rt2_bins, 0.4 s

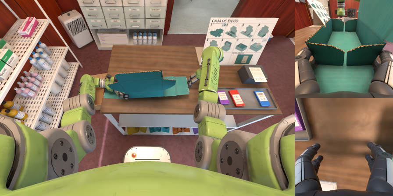R 563 -350 26, 0 -12 -99, 0 99 -12, 120, tips 18 -68 147, 18 68 147, -18 68 147, -18 -68 146. L 535 118 39, -1 -98 -17, -100 1 0, 126, tips 18 83 139, 18 -77 143, -18 -77 142, -18 84 139. Base. Head 0 63. Camera 98 0 723, 45 0 -89, 0 -100 0

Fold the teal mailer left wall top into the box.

0 129 142 122 150 128 130 13 128 128 128 128 128 128 128 128 128 128 128 128 128 128 127 130 128 128 0 128 133 127 128 120 127 128 120 128 128 135 128 128 128 128 128 128
